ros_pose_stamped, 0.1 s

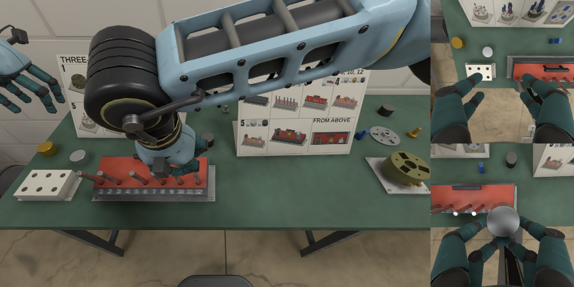R 335 74 252, 28 0 -96, 0 -100 0, 42, tips 18 -28 130, 19 31 131, -19 5 130, -19 -3 131. L 474 412 289, 1 0 -100, 0 -100 0, 64, tips 18 40 131, 19 -40 131, -19 -40 131, -19 40 131. Base. Head 0 50. Camera 131 2 553, 64 0 -77, 0 -100 0
right_pose: {position: {x: 0.3348, y: 0.0738, z: 0.2516}, orientation: {x: 0.990, y: 0.000, z: 0.141, w: 0.002}}
right_gripper: {position: 0.0423}
right_thumb: {thumb_x: 0.0183, thumb_y: -0.0278, thumb_z: 0.1299}
right_index: {index_x: 0.0186, index_y: 0.0308, index_z: 0.1307}
right_middle: {middle_x: -0.0186, middle_y: 0.0054, middle_z: 0.1301}
right_ring: {ring_x: -0.0186, ring_y: -0.0035, ring_z: 0.1307}
left_pose: {position: {x: 0.4737, y: 0.4123, z: 0.2893}, orientation: {x: -1.000, y: 0.002, z: -0.003, w: 0.000}}
left_gripper: {position: 0.0635}
left_thumb: {thumb_x: 0.0184, thumb_y: 0.0398, thumb_z: 0.1310}
left_index: {index_x: 0.0186, index_y: -0.0399, index_z: 0.1311}
left_middle: {middle_x: -0.0186, middle_y: -0.0399, middle_z: 0.1309}
left_ring: {ring_x: -0.0186, ring_y: 0.0399, ring_z: 0.1311}
base: {forward: 0.0000, left: 0.0000, turn_left: 0.000}
head: {pan: 0.000, tilt: 0.872}

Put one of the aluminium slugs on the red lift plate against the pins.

right_pose: {position: {x: 0.3440, y: 0.0759, z: 0.2301}, orientation: {x: 0.990, y: 0.000, z: 0.142, w: 0.002}}
right_gripper: {position: 0.0274}
right_thumb: {thumb_x: 0.0185, thumb_y: 0.0058, thumb_z: 0.1154}
right_index: {index_x: 0.0186, index_y: -0.0202, index_z: 0.1008}
right_middle: {middle_x: -0.0186, middle_y: -0.0356, middle_z: 0.0920}
right_ring: {ring_x: -0.0186, ring_y: 0.0392, ring_z: 0.0888}
left_pose: {position: {x: 0.4734, y: 0.4126, z: 0.2893}, orientation: {x: -1.000, y: 0.002, z: -0.003, w: 0.001}}
left_gripper: {position: 0.0639}
left_thumb: {thumb_x: 0.0184, thumb_y: 0.0396, thumb_z: 0.1309}
left_index: {index_x: 0.0186, index_y: -0.0405, index_z: 0.1308}
left_middle: {middle_x: -0.0186, middle_y: -0.0403, middle_z: 0.1309}
left_ring: {ring_x: -0.0186, ring_y: 0.0405, ring_z: 0.1310}
base: {forward: -0.0001, left: 0.0001, turn_left: 0.000}
